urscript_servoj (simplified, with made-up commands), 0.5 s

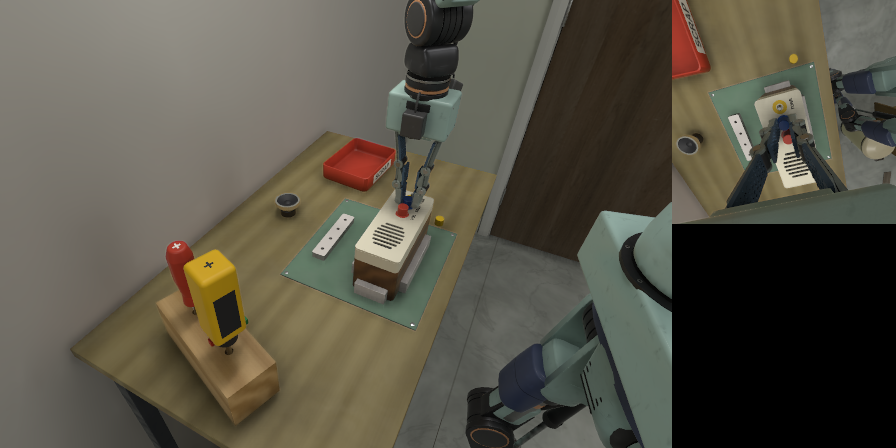R joints 18 26 -22 125 18 32 -129, 333 -236 118, -1 0 -100, -97 26 1, 17. Torso joints 438. Camera 345 359 525, 15 -76 -64, -98 -21 2
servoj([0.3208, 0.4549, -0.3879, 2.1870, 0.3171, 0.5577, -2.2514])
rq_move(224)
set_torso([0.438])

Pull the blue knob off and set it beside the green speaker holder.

servoj([0.3047, 0.4189, -0.4061, 2.1830, 0.2892, 0.5947, -2.2277])
rq_move(255)
